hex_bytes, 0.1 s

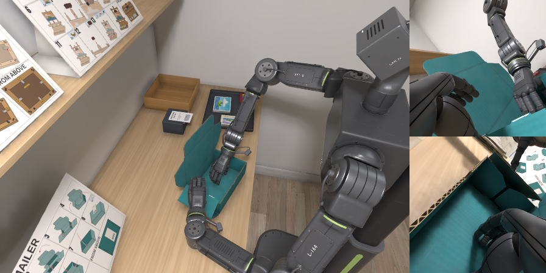R 85 948 739, -2 100 1, -58 -1 -82, 52, tips 13 7 104, 18 74 106, 3 70 105, -10 71 102, -23 73 92. L -4 844 597, 1 65 76, -1 76 -65, 74, tips 12 4 105, 17 -82 105, 3 -83 105, -10 -83 102, -24 -83 88. Base. Camera 1763, 1 69 73, 100 -1 0

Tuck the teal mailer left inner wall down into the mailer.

8008008008008008005987FF8137FA7FF7F07F18008008008008008008008008007ED7EB7E180080080024C800800800800800800800800800800800800800800800800800800
